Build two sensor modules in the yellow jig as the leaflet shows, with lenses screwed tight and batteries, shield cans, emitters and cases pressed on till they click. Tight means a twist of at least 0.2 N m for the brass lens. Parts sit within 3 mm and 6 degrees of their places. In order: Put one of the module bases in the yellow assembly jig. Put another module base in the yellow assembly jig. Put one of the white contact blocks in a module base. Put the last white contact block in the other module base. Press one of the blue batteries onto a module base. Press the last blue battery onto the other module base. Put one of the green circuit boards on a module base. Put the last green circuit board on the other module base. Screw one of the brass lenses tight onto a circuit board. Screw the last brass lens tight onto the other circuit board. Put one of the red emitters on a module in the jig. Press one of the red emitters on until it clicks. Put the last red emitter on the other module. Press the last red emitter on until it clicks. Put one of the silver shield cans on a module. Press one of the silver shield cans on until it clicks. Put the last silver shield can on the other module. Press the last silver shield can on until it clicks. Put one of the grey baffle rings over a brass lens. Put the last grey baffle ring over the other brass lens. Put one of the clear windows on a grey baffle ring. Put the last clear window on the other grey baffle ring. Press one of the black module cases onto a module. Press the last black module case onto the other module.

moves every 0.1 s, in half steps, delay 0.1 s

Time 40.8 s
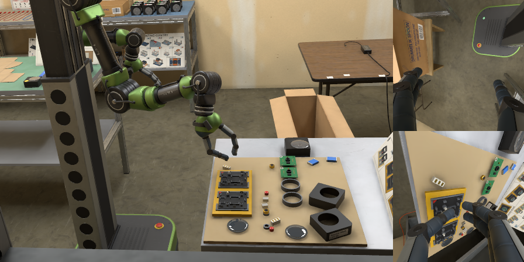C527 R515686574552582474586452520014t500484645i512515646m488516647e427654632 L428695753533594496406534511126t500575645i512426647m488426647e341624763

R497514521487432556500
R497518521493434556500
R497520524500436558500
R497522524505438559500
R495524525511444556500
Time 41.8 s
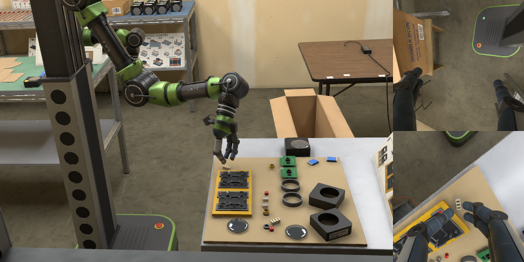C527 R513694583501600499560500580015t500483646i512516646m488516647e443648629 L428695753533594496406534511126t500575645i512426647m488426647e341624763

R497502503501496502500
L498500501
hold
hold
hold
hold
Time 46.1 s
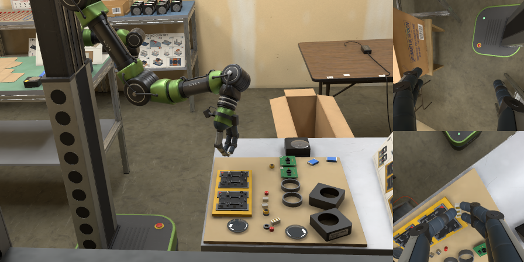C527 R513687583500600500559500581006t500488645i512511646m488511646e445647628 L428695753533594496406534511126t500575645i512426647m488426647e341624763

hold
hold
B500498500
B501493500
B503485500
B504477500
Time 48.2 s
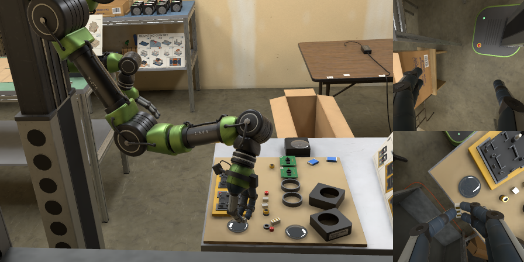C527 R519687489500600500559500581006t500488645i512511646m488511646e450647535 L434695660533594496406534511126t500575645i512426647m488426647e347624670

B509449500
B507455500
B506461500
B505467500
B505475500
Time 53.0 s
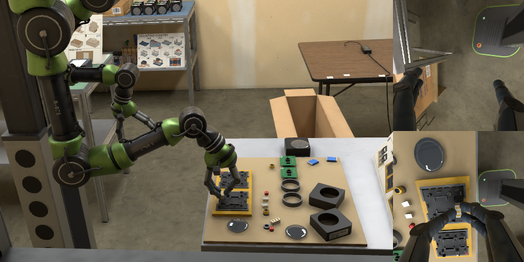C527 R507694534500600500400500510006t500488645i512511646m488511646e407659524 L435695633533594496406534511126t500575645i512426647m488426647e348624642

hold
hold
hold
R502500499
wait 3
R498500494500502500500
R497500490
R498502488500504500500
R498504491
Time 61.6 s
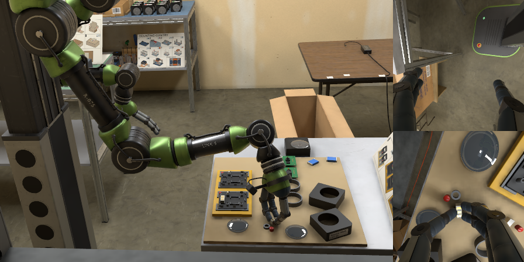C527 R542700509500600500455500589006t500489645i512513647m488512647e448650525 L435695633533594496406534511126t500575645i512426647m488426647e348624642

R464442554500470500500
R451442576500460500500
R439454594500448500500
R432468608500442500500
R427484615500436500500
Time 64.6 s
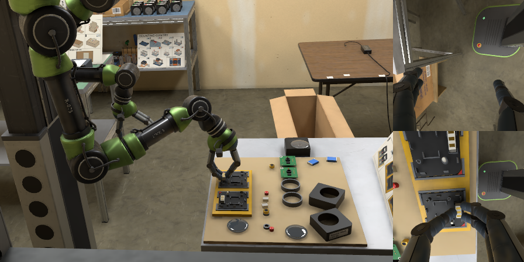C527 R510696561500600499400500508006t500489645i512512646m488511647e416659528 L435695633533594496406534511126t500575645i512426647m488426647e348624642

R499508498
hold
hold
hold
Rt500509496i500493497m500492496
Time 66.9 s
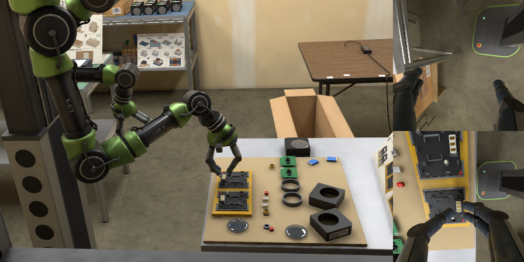C527 R510690561500600500400500508016t500483646i512516646m488517647e417658528 L435695633533594496406534511126t500575645i512426647m488426647e348624642

hold
hold
R497498500
hold
hold
hold
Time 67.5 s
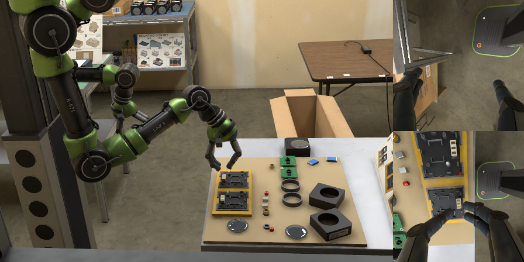C527 R510687561500600499400500508016t500483646i512516646m488517647e418658529 L435695633533594496406534511126t500575645i512426647m488426647e348624642

B501501500
B505507500
B513519500
B521532500
B528542500
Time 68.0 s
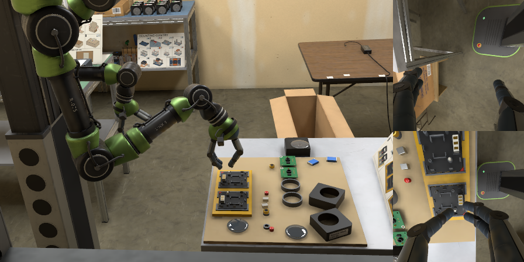C527 R512687564501600500400501508016t500483646i512516646m488517647e420658532 L438695636534594496407534511126t500575645i512426647m488426647e351624645

B531546500
B531546500
B527540500
B521530500
B511516500
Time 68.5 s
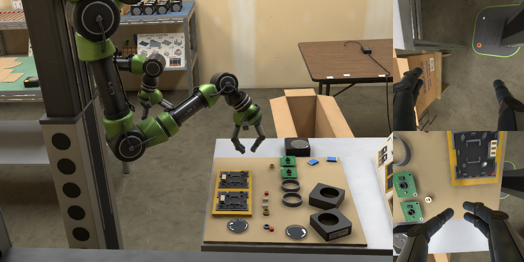C527 R533688588499600499400500508016t500483646i512516646m488517647e440658555 L459696660533594495406533510126t500575645i512426647m488426647e371624669

hold
hold
hold
hold
hold
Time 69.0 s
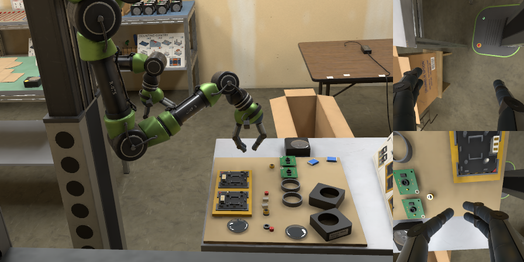C527 R532687587500600500400500508016t500483646i512516646m488517647e441658556 L458695659534594496407534511126t500575645i512426647m488426647e371624670

hold
hold
hold
hold
R512500495500508500500t500498500i500501501m500501500
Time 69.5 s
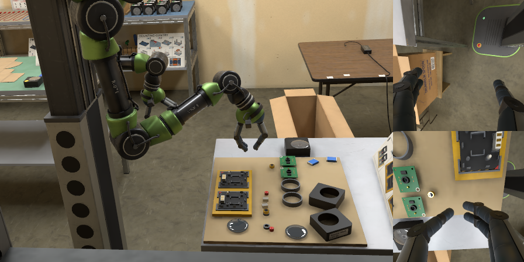C527 R533688588500600499400500508016t500483646i512516646m488517647e441658556 L459695660533594496406534511126t500575645i512426647m488426647e372624670

R533502496500518500500
R570506496500534500500t500499500i500501500
R601508495500550500500
R628512493500564500500
R644512490502572499500
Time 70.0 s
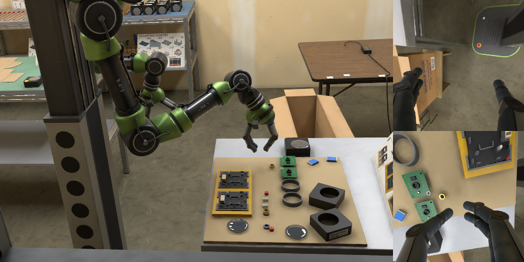C527 R544689587499600500404500527019t500481646i512517647m488517647e449657559 L458695660534594496406534511126t500575645i512426647m488426647e372624670

R651510489500576497500
R653510488500578497500
R643510489499574498500
R628510490499566498500
R596510492499550498500
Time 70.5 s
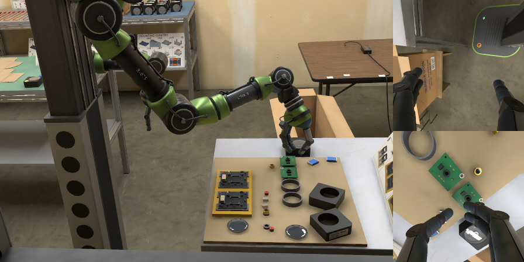C527 R573692586499600500429499571019t500481646i512517646m488517647e477646568 L459695660533594496406534511126t500575645i512426647m488426647e372624670

R563508494500532497500
R531506497500518497500
R513502497
R504500499
hold
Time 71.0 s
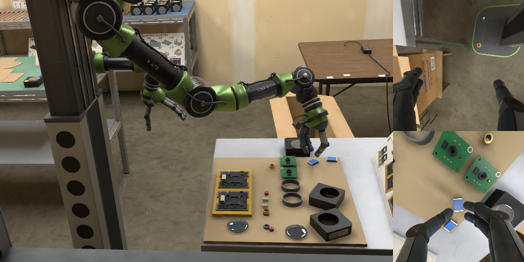C527 R584693585500600500444500583019t500481646i512517646m488517647e492634572 L459695660533594496406534511126t500575645i512426647m488426647e371624670

hold
hold
hold
hold
hold
hold
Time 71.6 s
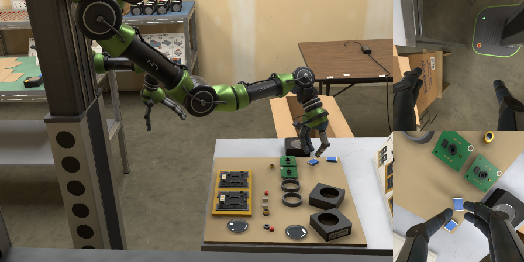C527 R584693585500600500444500583019t500481646i512517646m488517647e492634572 L459695660533594496406534511126t500575645i512426647m488426647e372624670

R496498498
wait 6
R497506500
R500514500500502500500
R500524500
R500528500
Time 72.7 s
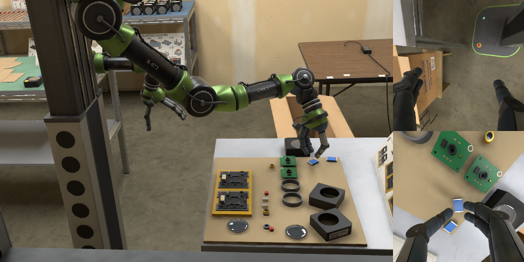C527 R584695585500600500444500583019t500481646i512517646m488517647e492634572 L459695660533594496406534511126t500575645i512426647m488426647e372624670

R498526501
R498522501
R497516500
R497512500
hold
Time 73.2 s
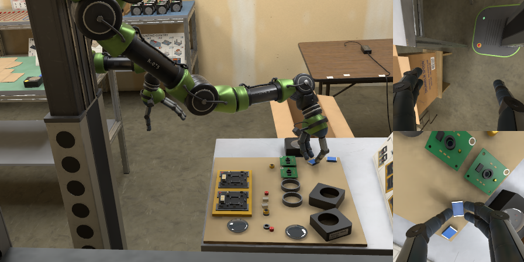C527 R584699585500600500445500583019t500481646i512517646m488517647e493633572 L459695660533594496406534511126t500575645i512426647m488426647e372624670

R499502498
hold
Rt500505500i500496500m500495500
Rt500506500i500495500
Rt500506500m500494500
Rt500506500i500495500m500497500
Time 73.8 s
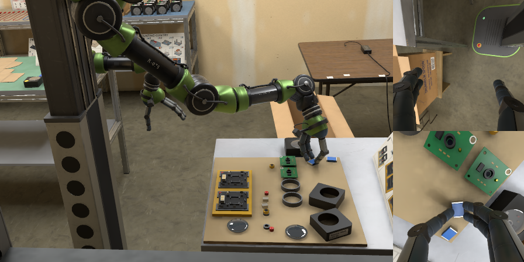C527 R585700585500600500445500583013t500485646i512515647m488515647e493633572 L459695660533594496406534511126t500575645i512426647m488426647e372624670

Rt500506499i500495500m500499499
Rt500507499i500495500
Rt500502499i500499499m500498499
Rt500507497i500495498m500494499
Rt500512494i500490496m500490497
Rt500515492i500487495m500487495
hold
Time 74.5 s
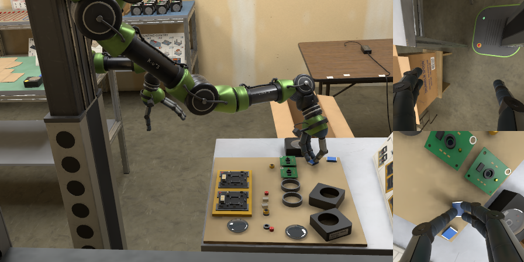C527 R585700585500600500445500583005t500490646i512512647m488512647e493633572 L459695660533594496406534511126t500575645i512426647m488426647e372624670

hold
hold
hold
R496494498500498500500
R489484496
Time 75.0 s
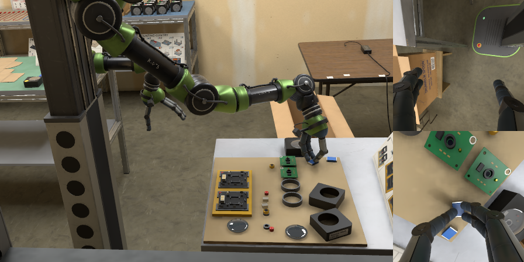C527 R585700585500600500445500583005t500490645i512512647m488512647e493633572 L459695660533594496406534511126t500575645i512426647m488426647e372624670

R474464491500490500500
R453444482500484500500
R423440471500472500500
R397446459500462500500
R378462452500454500500
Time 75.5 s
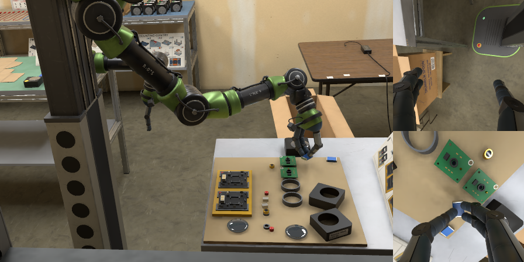C527 R577692582500600500437500577005t500490645i512512647m488512647e486640570 L459695660533594496406534511126t500575645i512426647m488426647e372624670

R367476448500450500500
R362488446498448501500
R361496445498448501500
R360498446498448501500
R361500448500448500500
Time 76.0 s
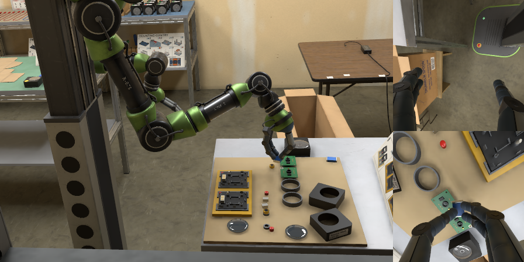C527 R549688572500600500413500549005t500490645i512512647m488512647e453656558 L459695660533594496406534511126t500575645i512426647m488426647e372624670

R362500446500448500500
R365502450500450500500
R379506453500454500500
R397510462500462500500
R427512473500474500500
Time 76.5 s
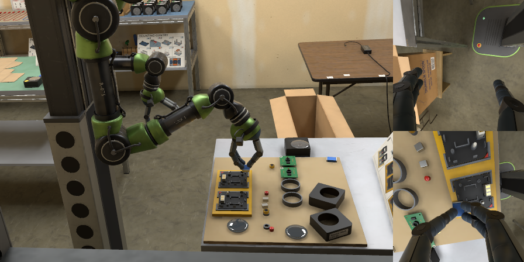C527 R525689563501600500402501520005t500490645i512512647m488512647e430659552 L458695660533594496406534511126t500575645i512426647m488426647e372624670

R457512484498484501500
R479510491
hold
R496504498501498502500
hold
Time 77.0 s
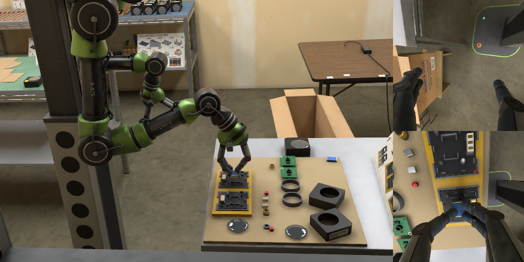C527 R518691560500600499401500511005t500490645i512512647m488512647e418658550 L458695660533594496406534511126t500575645i512426647m488426647e372624670

hold
R500500500
hold
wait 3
R503500500
hold
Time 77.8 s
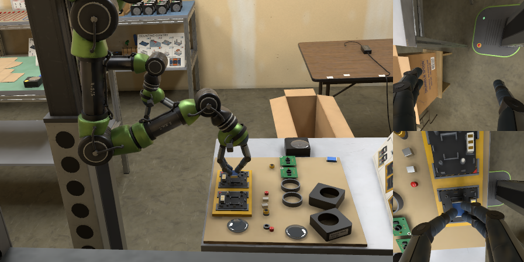C527 R518691560500600500401500511005t500490645i512512647m488512647e418658550 L458695660533594496406534511126t500575645i512426647m488426647e372624670

hold
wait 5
R503506500
R506512500500502500500
R506516500
R503518500
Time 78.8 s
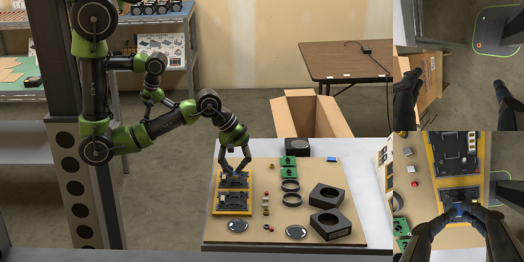C527 R519692560500600500401500511005t500490645i512512647m488512647e419658550 L458695660533594496406534511126t500575645i512426647m488426647e372624670

R500516500
R499514498
R499510498
R500508500
R500506500
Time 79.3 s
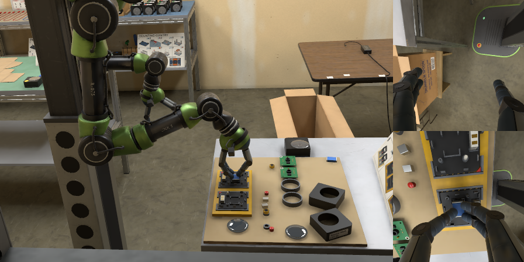C527 R519695560500600500401500511005t500490645i512512647m488513647e418658550 L458695660533594496406534511126t500575645i512426647m488426647e372624670

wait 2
R500510500
R500514500
R500518500
R500522500
R500524500
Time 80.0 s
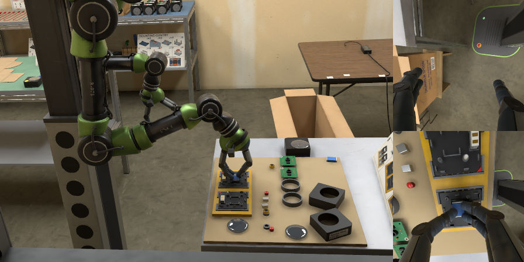C527 R519696560500600500401500511005t500490645i512512647m488513647e418658550 L458695660534594496407534511126t500575645i512426647m488426647e372624670

R500526500
hold
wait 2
R500516500t500518491i500486494m500485494
R500510500t500519490i500484493m500484493
R500506500t500514493i500489495m500489495
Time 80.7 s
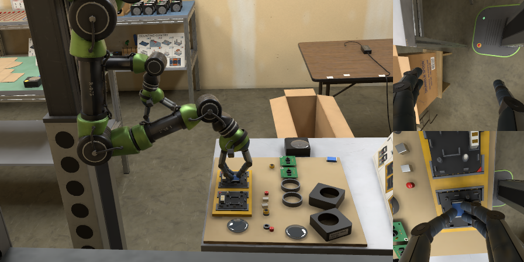C527 R519696560501600500401501511006t500489645i512512647m488512646e418658550 L458695660534594496407534511126t500575645i512426647m488426647e372624670

R500502500t500502498i500497498m500497498
Rt500494500i500503500m500503500
Rt500493501i500504501m500504501
R500500500t500493501i500505501m500505501
R500498500t500496501i500505501
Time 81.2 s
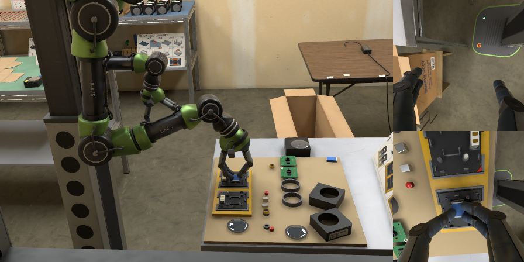C527 R519696560500600500401500511010t500486645i512513646m488513646e418658550 L458695660533594496406534511126t500575645i512426647m488426647e372624670

R500492500t500499500i500503500
R500484500500502500500i500501500m500500499
R504474502500508500500i500499500m500499500
R510466502500516500500t500499500i500501500m500501500
R521464506500532500500i500501500
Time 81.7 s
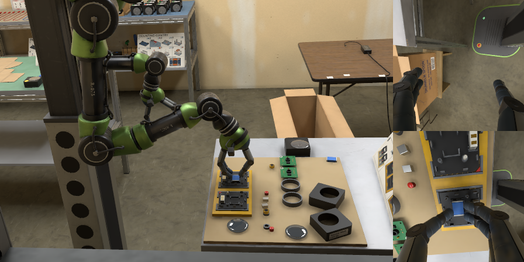C527 R519694560500600500401500512017t500482645i512517647m488516646e419658550 L458695660533594496406534511126t500575645i512426647m488426647e372624670

R530466511500550500500
R540474513500566500500
R547480518499578498500
R551484517499584498500i500499500
R552484518499588498500
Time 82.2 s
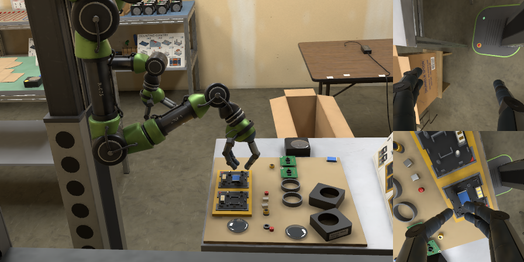C527 R526688562500600500413500549019t500481645i512518647m488518647e432659552 L458695660533594496406534511126t500575645i512426647m488426647e372624670

R552484518500588500500
R552482518500588500500
R552482518500588497500
R552480518502586490500
R554480520505578475500
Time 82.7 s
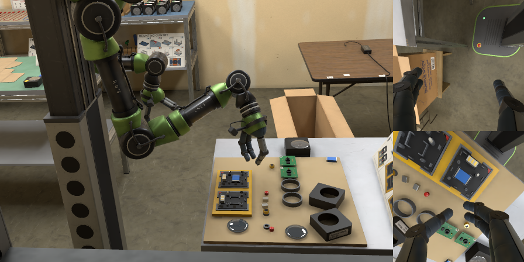C527 R536685566501600500456500590019t500481645i512517647m488518647e451657558 L459695660533594496406534511126t500575645i512426647m488426647e372624670

R557478520507570462500
R557478520514564451500
R555478519521562448500
R552480518530560448500
R548480517537560450500
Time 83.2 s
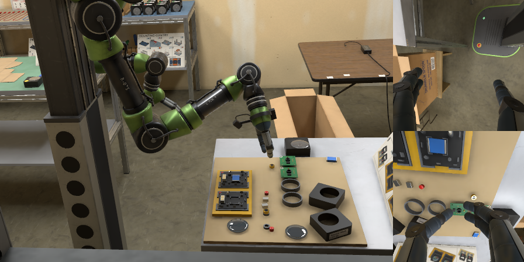C527 R548681570528596502502497600019t500481645i512517647m488518647e456656560 L459695660533594496406534511126t500575645i512426647m488426647e372624670

R546480514543560455500
R542482512550560460500
R539484512554560467500
R533486511558560472500
R530486511559562476500
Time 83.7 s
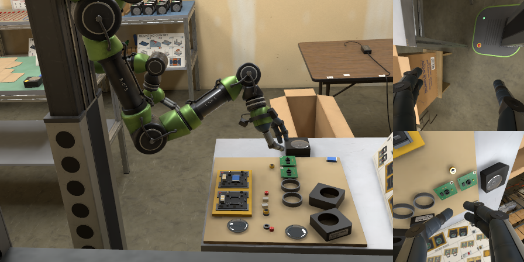C527 R558677573557581512536463586019t500481645i512517647m488518647e455656559 L459695660533594496406534511126t500575645i512426647m488426647e372624670

R529488509560562481500
R529490509561564488500
R526490509562564492500
R526490509561564498500
R526490509561564501500
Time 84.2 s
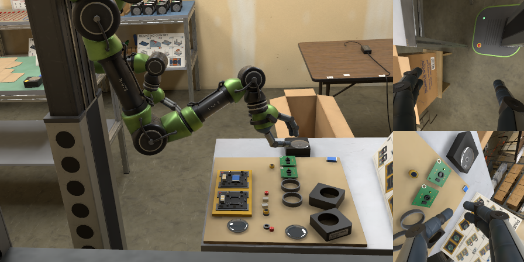C527 R563675575571569514556433548019t500481645i512517647m488518647e456656557 L459695660533594496406534511126t500575645i512426647m488426647e372624670

R528490508561564506500
R528490508560564512500
R528490511558564519500
R529490509556564523500
R530490511553564528500
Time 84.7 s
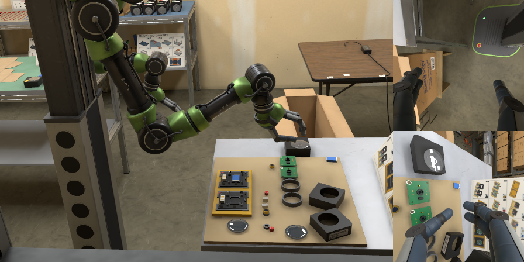C527 R569673577573567510568427490019t500481645i512517647m488518647e461654557 L459695660533594496406534511126t500575645i512426647m488426647e372624670

R533490511550564534500
R536488511547562539500
R537488513542562543500
R543488513537560550500
R546488514531558555500
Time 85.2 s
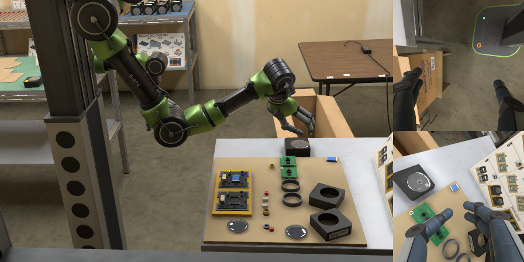C527 R576672579560580505566455439019t500481645i512517647m488518647e474649557 L459695660533594496406534511126t500575645i512426647m488426647e372624670

R550488515523554561500
R551488517516548565500
R547488515505538564500
R543488513499528561500
R539486514496526554500
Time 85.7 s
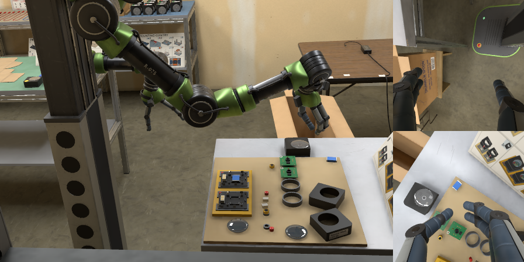C527 R585671582524597503549490414019t500481645i512517647m488518647e496633558 L459695660533594496406534511126t500575645i512426647m488426647e372624670

R539486514499542535500
R540486516500560518500
R543486516501576507500
R544486515501580502500
R544486515502578499500
